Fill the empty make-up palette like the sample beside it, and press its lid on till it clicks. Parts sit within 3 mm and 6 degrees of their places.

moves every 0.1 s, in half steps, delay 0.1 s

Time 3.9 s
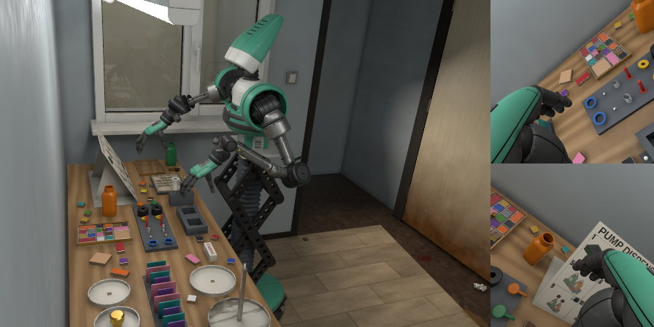C522 R410674696499600500405499468096t515488623i521606624m504606625r487607622l472604602e427645788 L465684621500600499595500532096t515512623i521394624m504394625r487393622l472396602e561672651

hold
R500504500e505516497 L500504500
R500518500e514548493 L500518500e502514499
R500538500e521580488 L500536500e503530498
R500552500e524596486 L500550500e504540499
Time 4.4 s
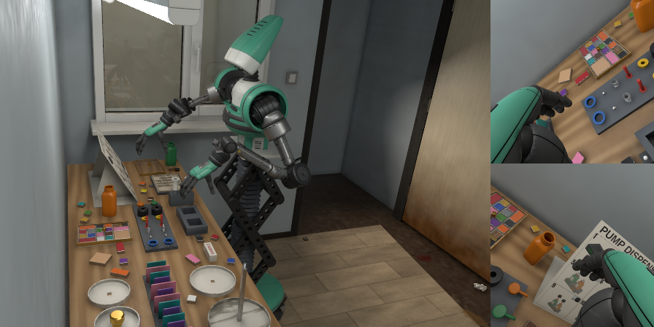C522 R410678696500600500405500468096t515488623i521606624m504606625r487607622l472604602e430653787 L466688621500600499595500532096t515512623i521394624m504394625r487393622l472396602e561675651

R500556500e524596486 L500556500e506544501
R500552500e520586487 L500552500e503544501
R500548500e515578487 L500548500e501544497
R500544500e514576486 L499546498502500499500e498544494
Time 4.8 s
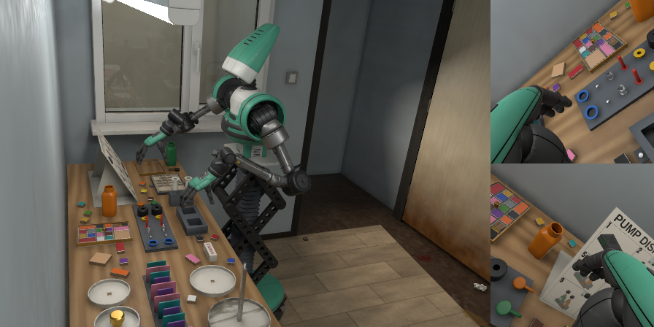C522 R410689696500600500405500468096t515488623i521606624m504606625r487607622l472604602e434671785 L465699621500600499595500532096t515512623i521394624m504394625r487393622l472396602e562684651

R500542500e516578484 L499550498501500497500e498542494
R502538499e518578481 L499550498501500497500e496542493
R500526500e518572476 L500538500501500497500e496540493
Re517550479 L500516500e494524494
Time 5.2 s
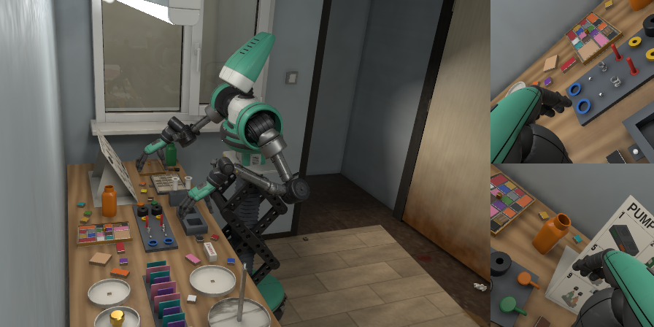C522 R410696696500600500405500468096t515488623i521606624m504606625r487607622l472604602e437687781 L465709621502600500595498532096t515512623i521394624m504394625r487393622l472396602e562692650

hold
hold
R503502501
hold
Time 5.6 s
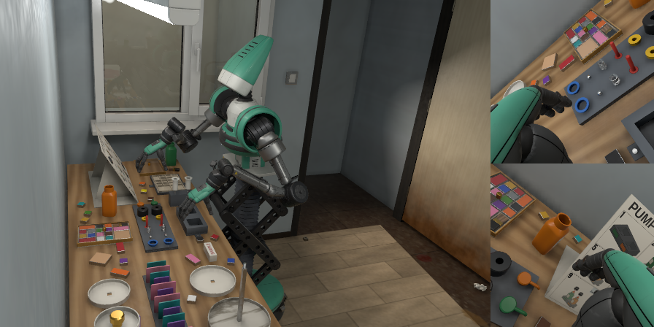C522 R410696696500600500405499468096t515488623i521606624m504606625r487607622l472604602e438689780 L465709621502600500595498532096t515512623i521394624m504394625r487393622l472396602e561693649

hold
R496490505
R489474512
R481448525
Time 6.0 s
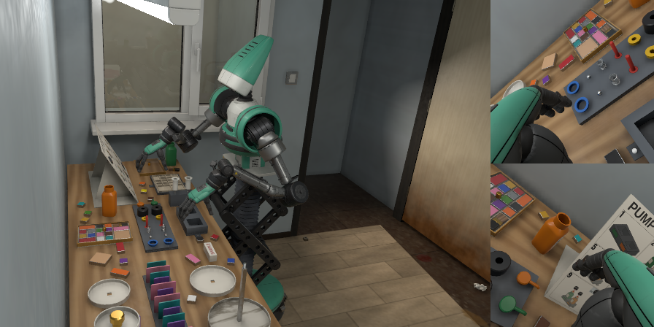C522 R409694697500600500405499468096t515488623i521606624m504606625r487607622l472604602e438689780 L465709621502600500595498532096t515512623i521394624m504394625r487393622l472396602e561693649

R473426535
R464402543
R457386551e443432516
R453378556e425394543
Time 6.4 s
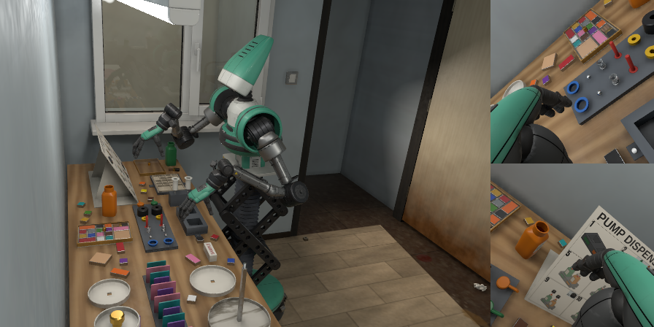C522 R402676705500600499405500468096t515488623i521606624m504606625r487607622l472604602e431681781 L465709621502600500595498532096t515512623i521394624m504394625r487393622l472396602e561693649

R451374560e428374558
R454374560e447378555
R455374559e464386546
R456374556e475394538
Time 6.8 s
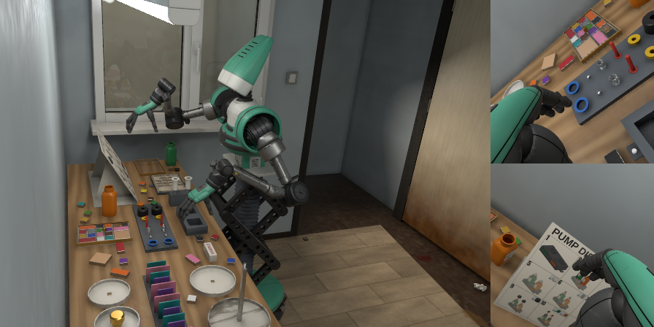C522 R393651717500600500405500468096t515488623i521606624m504606625r487607622l472604602e419657791 L465709621502600500595498532096t515512623i521394624m504394625r487393622l472396602e561693649

R455376555e485392539
R453374556e497382545
R453376558500502500500e508378548
R459386554e516390542
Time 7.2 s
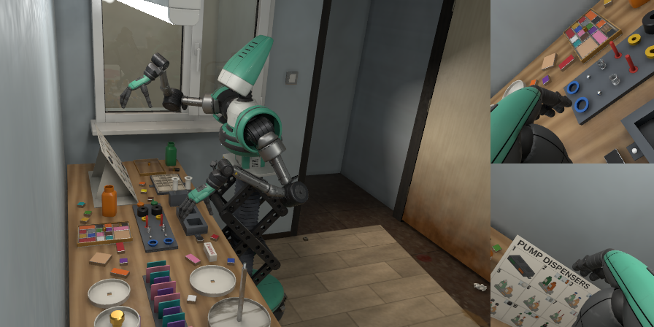C522 R384626728500600500405500468096t515488623i521606624m504606625r487607622l472604602e418634800 L465709621502600500595498532096t515512623i521394624m504394625r487393622l472396602e561693649

R467406544e517410529
R475430531e518436519
R481452522e514456514
R489474512e510470508
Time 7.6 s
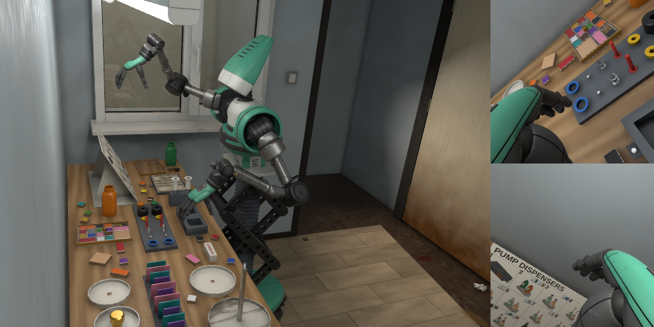C522 R379611736500600500405500469096t515488623i521606624m504606625r487607622l472604602e421619804 L465709621502600500595498532096t515512623i521394624m504394625r487393622l472396602e562693650

R496488505
hold
hold
hold
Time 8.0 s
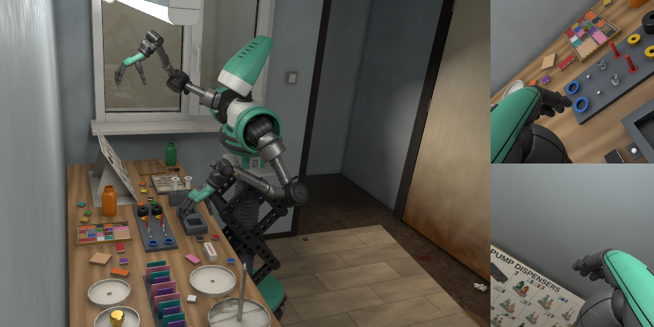C522 R378609736500600500405500469096t515488623i521606624m504606625r487607622l472604602e422618805 L465709621502600500595498532096t515512623i521394624m504394625r487393622l472396602e561694649

hold
R500500500 Li499500500m500508500r500503501
Li497500500m500530494r500525500l501510505
Li495500500m501553474r501555484l504540505
Li495500500m502551453r502559458l507562483
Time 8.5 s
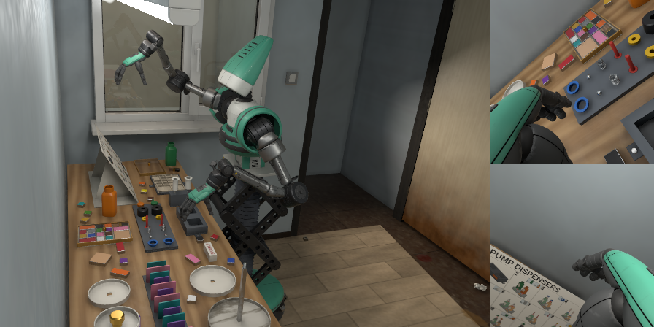C522 R378609736500600500405500469096t515488623i521606624m504606625r487607622l472604602e422618805 L465709621502600500595498532086t515512623i518395624m504427618r488422620l473410608e561694649

Lm502530457r502538446l506552457
Lm501509475r502513462l503524456
Ll500502475
Lr500499497l500499491
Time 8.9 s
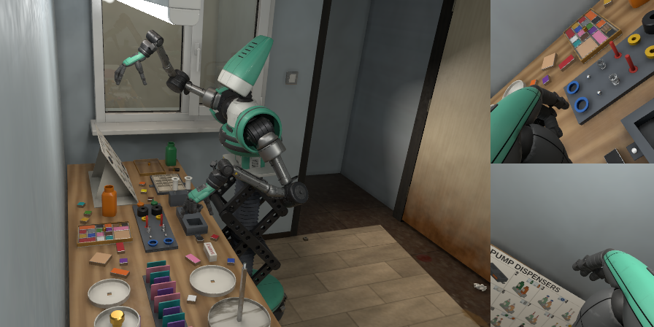C522 R378609736500600500405500469096t515488623i521606624m504606625r487607622l472604602e422618805 L465709621502600500595498532071t515512623i515395624m506456575r490460568l478461564e561694649

Lr500500499l500500496
Lr500500499l501500498
Lr500500499
hold
Ll500500499
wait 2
L498500501
L492500503501502502500
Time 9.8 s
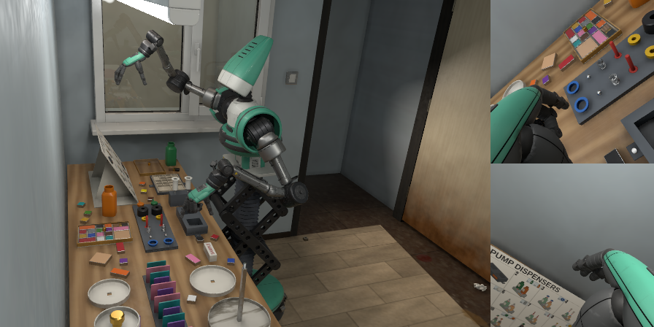C522 R378609736500600500405500469096t515488623i521606624m504606625r487607622l472604602e422618805 L465709621502600500595498532072t515512623i515395624m506456575r490460566l479461559e561694649

L478500507502506503500
L463500513506510506500
L446498520507512507500
L433498526509516511500e459504467
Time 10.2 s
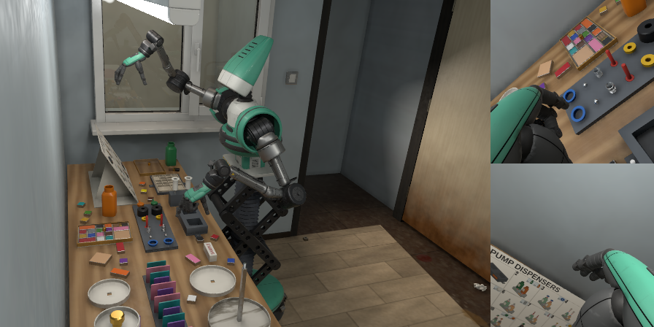C522 R378609736499600500405500469096t515488623i521606624m504606625r487607622l472604602e422618805 L458709623499600503596500526072t515512623i515395624m506456575r490460566l479461559e557695646

L423496532509520511500e452502460
L415494538509524511500e443500454
L410492541509526511500e431498448
L405490542508526509500e428492443
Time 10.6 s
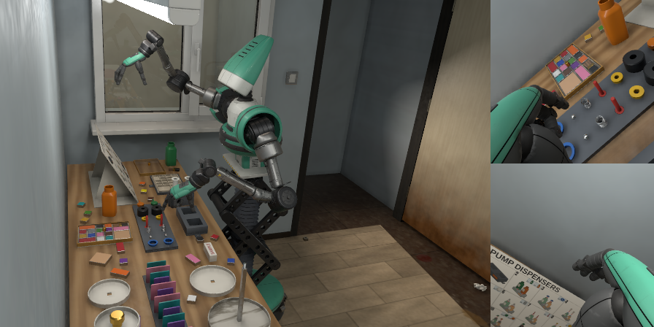C522 R378609736499600500405500469096t515488623i521606624m504606625r487607622l472604602e422617805 L442708631494599510599505511072t515512623i515395624m506456575r490460566l479461559e545695637

L408490538507524507500e424484440
L411492533506524506500e424474440
L417494524504522502500e425462439
L424494512500518500500e430452439
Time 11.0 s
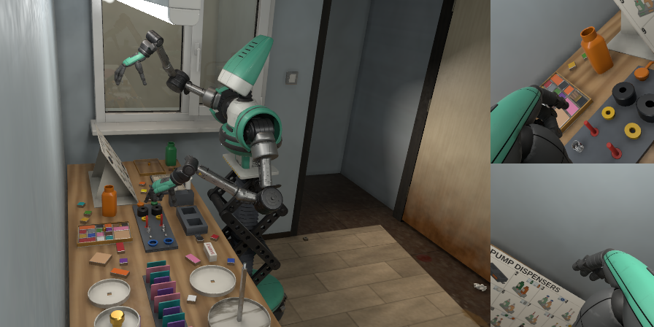C522 R378609736499600500405500469096t515488623i521606624m504606625r487607622l472604602e422618805 L424707638494599515600507495072t515512623i515395624m506456575r490460566l479461559e530690625

L432496495498512497500e435442440
L440498475494506494500e443436444
L449496452493502493500e453428447
L458496434491496494500e463426452
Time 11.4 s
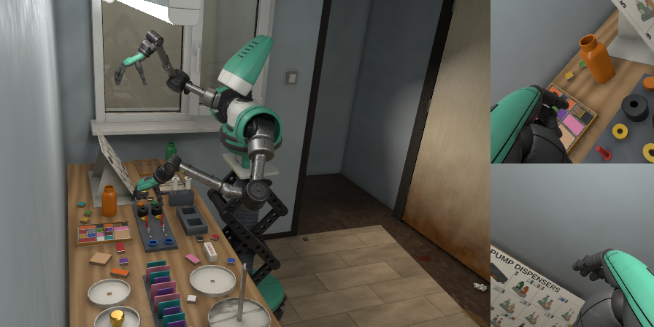C522 R378609736499600500405500469096t515488623i521606624m504606625r487607622l472604602e422617805 L411706634499599512599503489072t515512623i515395624m506456575r490460566l479461559e517678614

L468492416491490494500e474424457
L476488400492484496500e484426462
L484482390491480497500e493428468
L493480386492478498500e499434474
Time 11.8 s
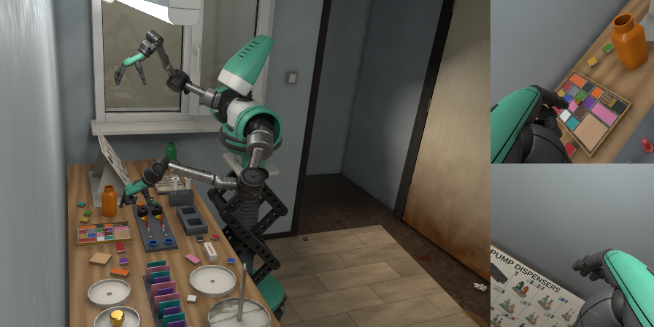C522 R378609736500600500405500469096t515488623i521606624m504606625r487607622l472604602e422618805 L406704615502600506600498498072t515512623i515395624m506456575r490460566l479461559e513663606

L502474388493478500500e505440479
L510474392493476500500e510448483
L514474402494478502500e513456487
L517478414496480501500e511468491
